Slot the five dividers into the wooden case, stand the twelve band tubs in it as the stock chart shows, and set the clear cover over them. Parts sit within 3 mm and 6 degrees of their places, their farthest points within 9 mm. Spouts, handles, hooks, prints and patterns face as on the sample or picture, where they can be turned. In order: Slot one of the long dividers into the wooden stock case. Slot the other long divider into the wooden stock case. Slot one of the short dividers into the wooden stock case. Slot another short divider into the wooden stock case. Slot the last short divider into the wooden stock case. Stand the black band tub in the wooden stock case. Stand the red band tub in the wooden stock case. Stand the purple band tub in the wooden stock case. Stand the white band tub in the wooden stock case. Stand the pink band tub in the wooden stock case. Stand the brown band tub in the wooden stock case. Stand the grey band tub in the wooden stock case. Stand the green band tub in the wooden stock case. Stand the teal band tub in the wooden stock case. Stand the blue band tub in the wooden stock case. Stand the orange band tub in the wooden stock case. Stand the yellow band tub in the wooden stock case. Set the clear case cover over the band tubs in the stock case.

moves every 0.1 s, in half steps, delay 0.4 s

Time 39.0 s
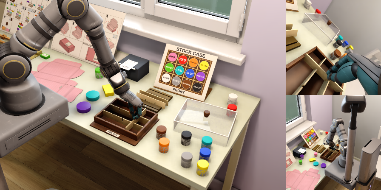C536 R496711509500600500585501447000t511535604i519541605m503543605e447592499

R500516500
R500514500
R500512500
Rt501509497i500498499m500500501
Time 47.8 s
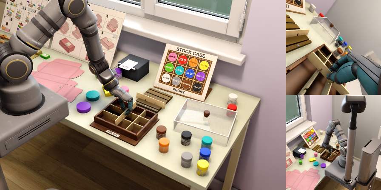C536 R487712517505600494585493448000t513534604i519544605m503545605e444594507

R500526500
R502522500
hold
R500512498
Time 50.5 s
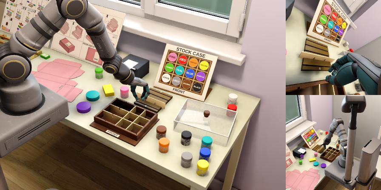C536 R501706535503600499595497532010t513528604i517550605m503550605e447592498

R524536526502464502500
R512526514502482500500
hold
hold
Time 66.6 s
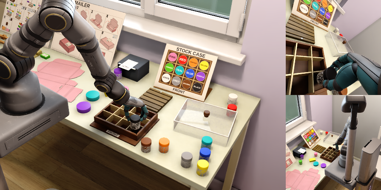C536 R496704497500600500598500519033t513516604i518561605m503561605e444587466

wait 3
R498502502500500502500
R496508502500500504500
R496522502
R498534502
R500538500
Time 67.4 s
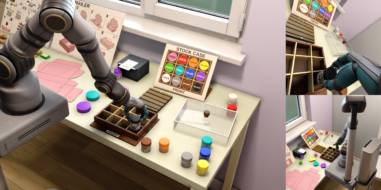C536 R497704497500600500598500519033t513516604i517561605m503561605e444587466

R502532500
R500524502
R500516502
R500510500
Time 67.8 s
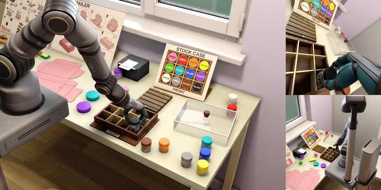C536 R496708497498600500598502519033t513516604i517561605m503561605e447590466

hold
hold
hold
R502500502t500507499i500495499m500497499
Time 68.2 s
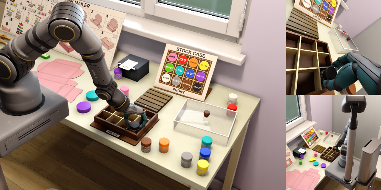C536 R496713497498600500598502519033t513516604i517561605m503561605e450594465

R502498500t499500500i500499500m500499500
Rt500499500i500501500m500501500
Rt500499500i500502500m500502500
Rt500499500i500503500m500503500
R500496502t500498500i500503500m500503500
R500478502t500492500i500509500m500509500
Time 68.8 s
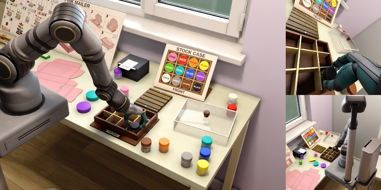C536 R496713497499600500598501519034t513514604i518561605m503561605e450594465

R506460504t500489500i500511500m500512500e474468506
R532446516t500492500i500509500
R562446529
R593460545
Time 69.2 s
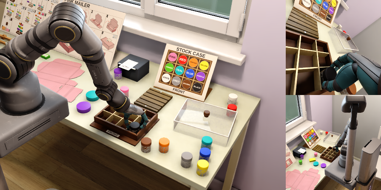C536 R496713497498600500598501519039t513513604i518564605m503564605e450594465

R611476552500498498500
R619490558
R621494556
R613494554
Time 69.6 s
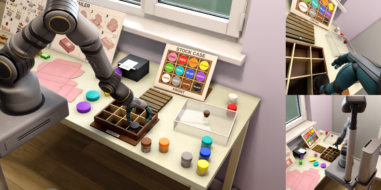C536 R501705499498600500598502519059t513503605i518575605m503575606e446589469

R603494549
R579494539500500496500
R556496527
R530498514
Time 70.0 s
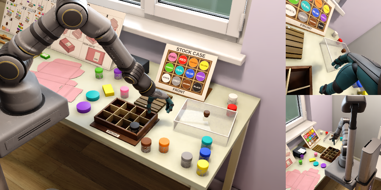C536 R522702509498600500598501520060t513503605i518575605m503576605e451593485

hold
hold
hold
hold
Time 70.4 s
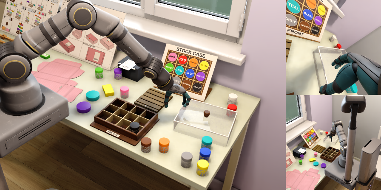C536 R537701516500600501598500520060t513503605i518575605m503576605e454602500

hold
B503498500
B511492500
B522483500
B533474500
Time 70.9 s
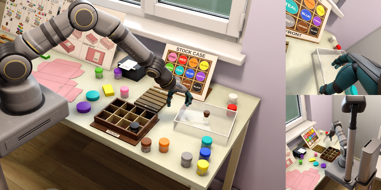C536 R539701517500600500598500520060t513503605i518575605m503576605e454604501

B542468500
B547464499
B548463499
B545465500
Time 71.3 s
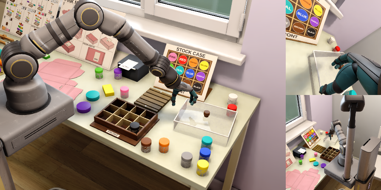C536 R546700519501600501598499520060t513503605i518575605m503576605e459603503

B540469500
B533475500
B523483500
B511492500
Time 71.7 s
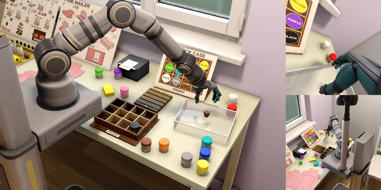C536 R571701525500600500598500520060t513503605i518575605m503576605e483603508

hold
hold
hold
hold
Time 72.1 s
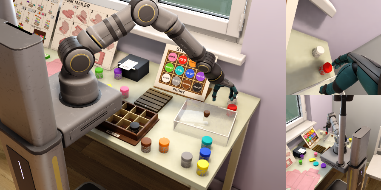C536 R586701529500600500598500520060t513503605i518575605m503576605e500603513

R522504504
R542510507
R564524513
R568536515500502500500
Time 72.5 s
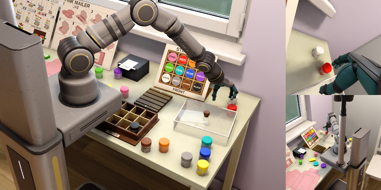C536 R586701529500600500598500520060t513503605i518575605m503576605e501603513

R550544511
R526542508
R508528502
hold
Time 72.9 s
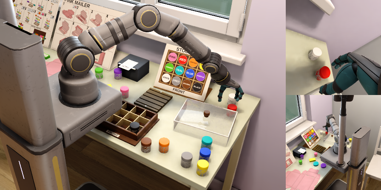C536 R594703530500600500598500520060t513503605i518575605m503576605e503610516

hold
hold
hold
hold
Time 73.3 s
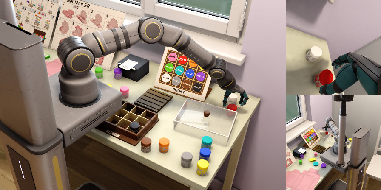C536 R599710531500600500598500519060t513503605i518575605m503576605e507623517

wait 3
R498512500t500506500i500495500m500495500
R498526498500498500500t500511500i500489500m500489500
R500528498t500512500i500488500m500488500
R502516498t500511500i500488500m500488500
Rt500510500i500489500m500488500
R500496500t499500500i500499500m500494500
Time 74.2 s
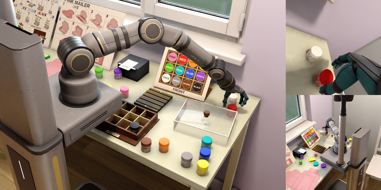C536 R599711531500600500598500519058t513504605i518574605m503575605e507623517

R498476500t500502499i500497499m500500499
R492452500498498500500t501509498i500495498m501499498
R472422502498490500500t501515497i499492498m501498498
R446408507500480500500m500497499
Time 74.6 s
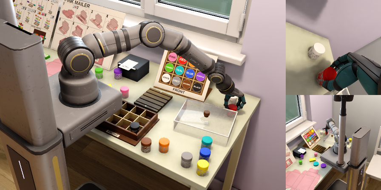C536 R599714531500600500598500520034t513515605i518561606m503561606e508626516

R410424513502466500500t501514497i499490498m500495499
R382452518500456502500t501514498
R364478518500448502500
R356490518500444502500
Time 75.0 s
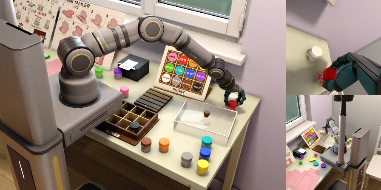C536 R597707531500600500598500522034t513515604i518561605m504561605e506618516

R356496516500444500500
R358496514500446500500
R366498512500450500500
R378498510502454500500
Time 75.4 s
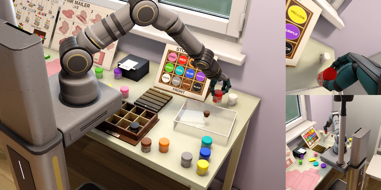C536 R578697533500600500590500544033t513515604i517560605m503561605e500597503

R404500507502464502500
R434500505502474502500
R464500502500484502500
hold
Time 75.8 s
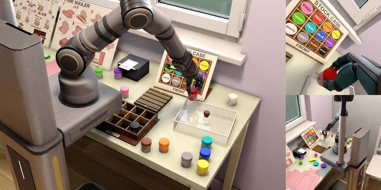C536 R553697536501600500570500571033t513515605i517560605m503561605e496591482

hold
hold
hold
B496499500
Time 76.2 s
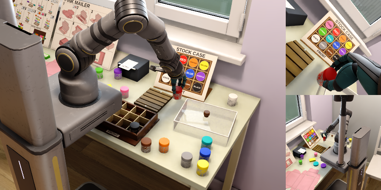C536 R539696537501600500556499583033t513515605i517560605m503561605e493591474

B483498500
B468496500
B455494500
B451493500
B455493500
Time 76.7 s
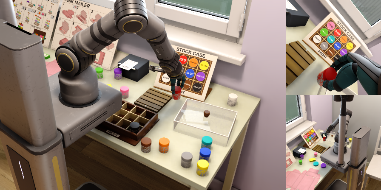C536 R538697537500600500555500584033t513515605i517560605m503561605e493591473

B467495500
B484498500
hold
hold
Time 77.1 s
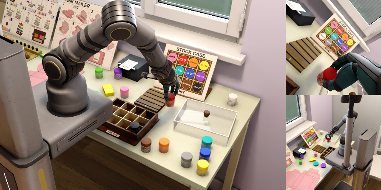C536 R529696522500600500555500584033t513515605i517560605m503561605e484591459

R500500502
hold
hold
hold
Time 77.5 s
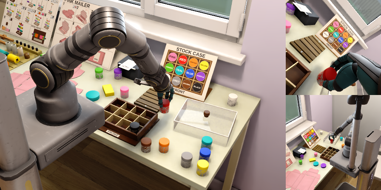C536 R525696514500600500555500584033t513515605i517560605m503561605e480591451

R480500510500488500500
R456500519500474500500
R424502533500454500500
R401502543500440500500
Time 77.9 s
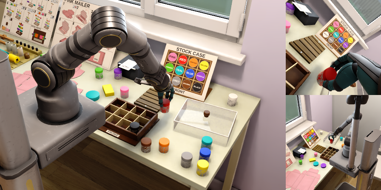C536 R525697514500600500555500584033t513515605i517560605m503561605e480591451

R383502552500430500500
R379504554500428500500t502514497i500491498
R389514550500432502500
R407526543500442502500
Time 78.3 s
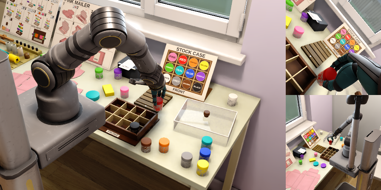C536 R516697518501600500538500592033t513515605i517560605m503561605e479591450

R434534529500460502500
R462536517500476500500
R484524506
R494512504500496500500
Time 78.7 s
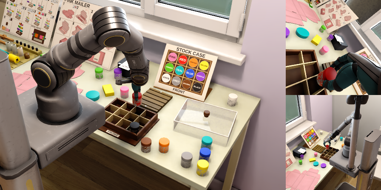C536 R495698527501600500495500600033t513515604i518560605m503561605e481591453

R500502502
hold
hold
hold
